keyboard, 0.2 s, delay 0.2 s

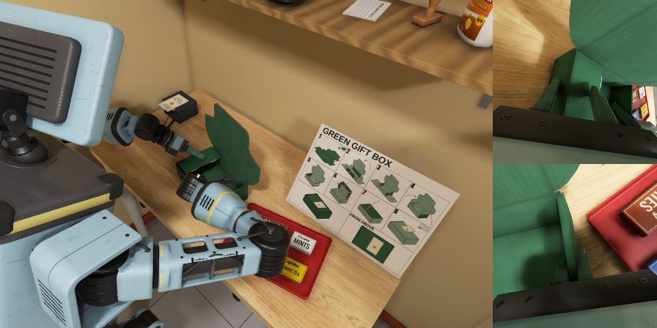R -55 874 650, 49 80 35, 58 0 -81, 9. L -180 821 831, 74 68 5, 50 -49 -71, 51. Base. Camera 902, 0 72 69, 100 0 0

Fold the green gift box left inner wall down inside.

R> x1 L> f10 i6 j4 x8
